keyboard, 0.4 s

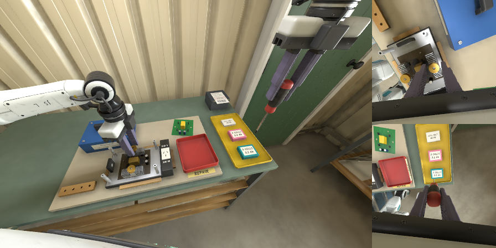R 257 188 302, 0 100 0, 100 0 -6, 29. L -209 410 277, 0 100 0, 4 0 100, 37. Base. Head 8 45. Camera 497, 0 71 71, 100 0 0

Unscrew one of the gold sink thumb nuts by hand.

R> x29 L> f1 e48
